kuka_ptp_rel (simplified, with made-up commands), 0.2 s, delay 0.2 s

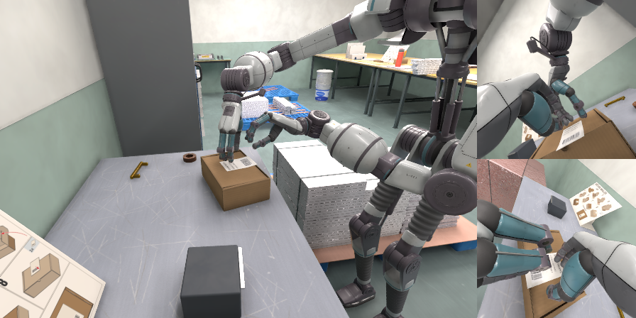R joints 61 57 -64 106 71 -54 -8, 633 -224 117, -4 -7 -100, 62 78 -7, 59, tips 21 19 153, 30 99 155, 6 97 154. L joints 26 4 -66 104 -72 -72 74, 560 -206 153, 82 3 -57, -57 -2 -82, 20, tips 21 -37 153, 30 -78 154, 6 -79 155. Torso joints 546. Base. Camera 892 564 496, -30 -84 -44, -94 34 -2

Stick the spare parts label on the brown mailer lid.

R: PTP_REL {A1 -0.11, A2 0.31, A3 0.05, A4 0.34, A5 0.00, A6 0.17, A7 0.06}
R: GRIP(57.8)
L: PTP_REL {A1 -0.07, A2 -0.07, A3 -0.15, A4 0.07, A5 -0.22, A6 -0.13, A7 -0.09}
L: GRIP(20.2)
